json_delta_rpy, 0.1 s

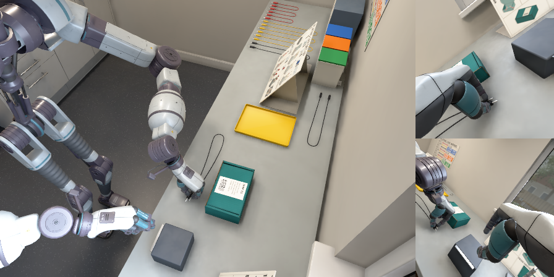R 638 -250 979, 37 20 -91, 80 43 42, 23, tips 21 28 153, 22 88 154, 9 54 93. L 683 -7 804, -5 0 -100, -100 1 5, 1, tips 21 -42 153, 24 -71 154, 9 -54 84. Base. Camera 971 -489 1878, -25 56 -79, 92 38 -1

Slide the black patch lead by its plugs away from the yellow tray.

{"left": {"position": {"x": 0.4, "y": -9.0, "z": 0.0}}}
